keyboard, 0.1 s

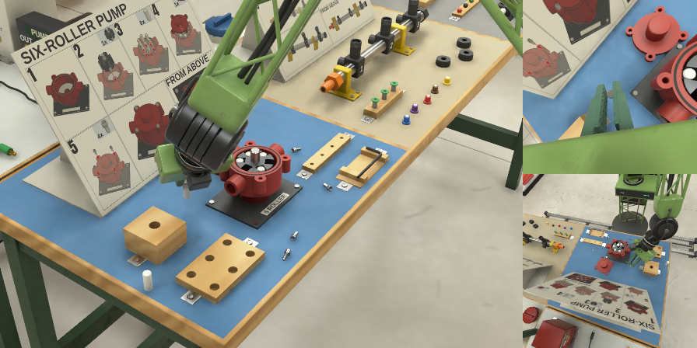R -122 741 1000, -22 79 58, 94 1 34, 12. Camera 795, 1 59 81, 100 -1 0

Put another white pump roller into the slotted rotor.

> d11 r13 w2 e6 x5
